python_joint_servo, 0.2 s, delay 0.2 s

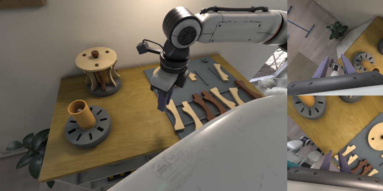R joints 92 66 -86 134 94 -93 44, 328 -246 156, 2 0 -100, 40 -92 0, 26. L joints 106 50 -91 87 100 -101 -112, 501 299 249, 0 0 -100, 50 -87 0, 50. Torso joints 374. Base. Head -32 50. Camera 135 -41 528, 54 -34 -77, -53 -85 0
right.servo_j([1.599, 1.156, -1.496, 2.339, 1.637, -1.626, 0.772])
right.gripper.move(0.026)
left.servo_j([1.847, 0.868, -1.596, 1.515, 1.744, -1.767, -1.955])
left.gripper.move(0.050)
torso.move(0.374)
base.move(0.000, 0.000, 0.000)
head.move(-0.562, 0.874)

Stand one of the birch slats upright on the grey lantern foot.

right.servo_j([1.512, 1.437, -1.526, 2.436, 1.548, -1.567, 0.274])
left.servo_j([1.847, 0.867, -1.597, 1.516, 1.743, -1.767, -1.955])
